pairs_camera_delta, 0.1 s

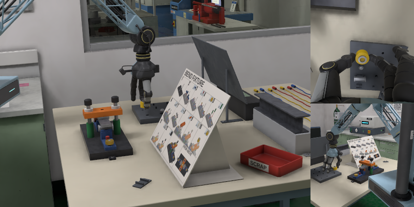R -43 -8 2074, 3 96 27, -25 -25 94, 33, tips 0 -30 175, 30 94 176, 0 27 178, -30 95 176. Base. Camera 642, -4 -96 -27

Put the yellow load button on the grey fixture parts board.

position x=+5 y=+6 z=+7 rotation rx=+0.3 ry=+0.1 rz=-0.6 grip=-15 thumb thumb_x=+0 thumb_y=+18 thumb_z=-6 index index_x=+0 index_y=+0 index_z=+0 middle middle_x=+0 middle_y=-31 middle_z=-13 ring ring_x=+0 ring_y=+0 ring_z=+0 | base forward=+0 left=+0 turn_left=+0.0
